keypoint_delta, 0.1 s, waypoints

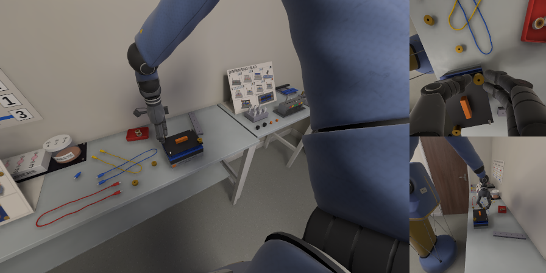R -202 470 534, 0 100 1, -23 -1 97, 25, tips 0 -24 177, 15 23 178, -15 23 178. Base. Camera 593, 0 66 75, 100 0 0

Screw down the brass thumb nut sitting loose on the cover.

R500500500499500505502500496t500502500i500498500m500497500 B500500500
